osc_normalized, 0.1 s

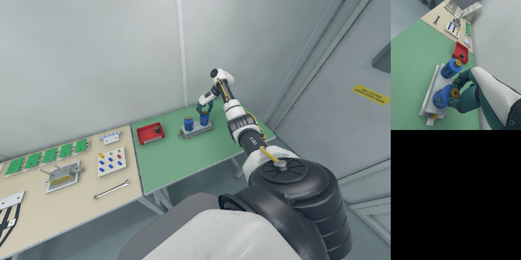R 522 -435 146, 0 0 -100, 40 92 0, 21, tips 16 28 124, 24 64 125, 6 64 125, -10 40 65, -21 39 59. Base. Head -34 50. Camera 57 -49 701, 53 -36 -77, -56 -83 0

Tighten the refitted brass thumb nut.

[-0.001, 0.000, 0.004, -0.009, -0.009, -0.218, 0.95, 0.002, 0.018, -0.015, -0.001, -0.007, -0.003, 0.000, 0.000, 0.000, 0.000, 0.000, 0.000, 0.000, 0.000, 0.000, 0.000, 0.000, 0.000, 0.000, 0.000]
